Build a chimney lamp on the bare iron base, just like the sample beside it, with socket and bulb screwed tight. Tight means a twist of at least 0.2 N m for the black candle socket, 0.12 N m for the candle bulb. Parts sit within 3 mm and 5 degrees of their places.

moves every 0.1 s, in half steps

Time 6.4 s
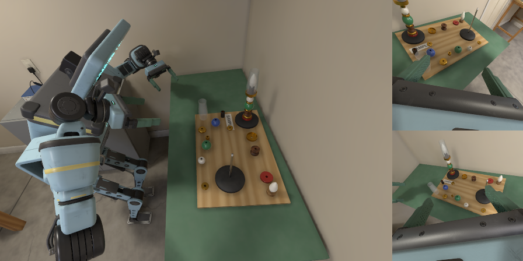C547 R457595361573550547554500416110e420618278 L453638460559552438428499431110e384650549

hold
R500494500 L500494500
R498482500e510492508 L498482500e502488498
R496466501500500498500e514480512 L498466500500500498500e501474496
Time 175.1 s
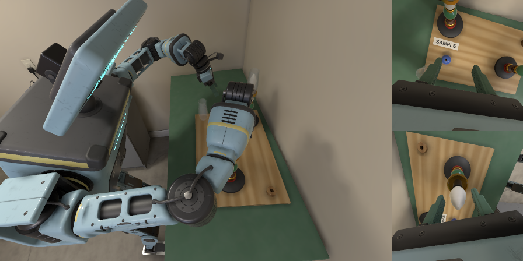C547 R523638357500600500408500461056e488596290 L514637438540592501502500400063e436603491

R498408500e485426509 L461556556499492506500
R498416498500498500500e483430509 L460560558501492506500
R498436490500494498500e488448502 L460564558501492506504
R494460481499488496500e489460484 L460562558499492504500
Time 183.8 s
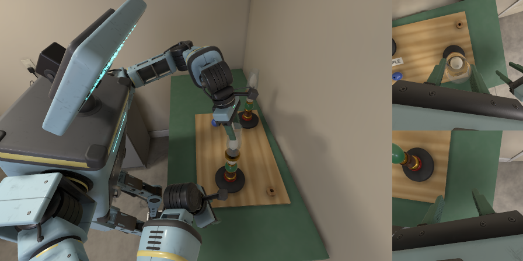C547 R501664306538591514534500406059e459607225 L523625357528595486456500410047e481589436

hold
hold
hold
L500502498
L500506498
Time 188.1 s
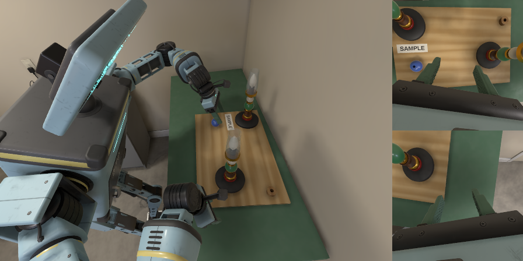C547 R501664306538591514534500406059e459607225 L516649405540591490475500403070e457604478

hold
hold
hold
hold
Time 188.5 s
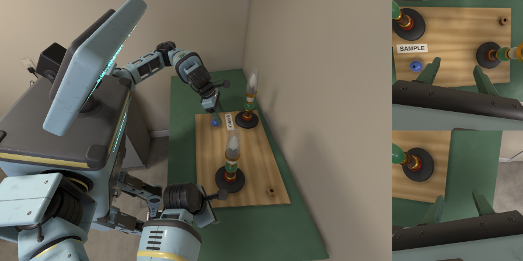C547 R501664306538591514534500406059e459607225 L516649405540591490475500403070e457604478

done
